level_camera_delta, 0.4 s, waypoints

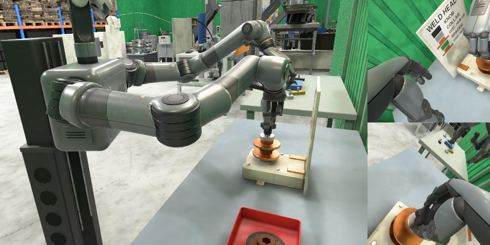R 271 314 834, 1 100 1, 41 -1 91, 38, tips 17 19 123, 26 73 125, 6 73 125, -14 43 56. L 353 219 1026, -1 100 0, -71 -1 70, 71, tips 17 -3 124, 27 -90 125, 6 -90 124, -13 -40 67. Base. Camera 501, -1 34 94, 100 4 0

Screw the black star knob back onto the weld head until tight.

R499502500500500500485t505538487i498479494m500481494r500500500 L500500500500500500501t500500500i500500500m500500500r500500500 B500500500
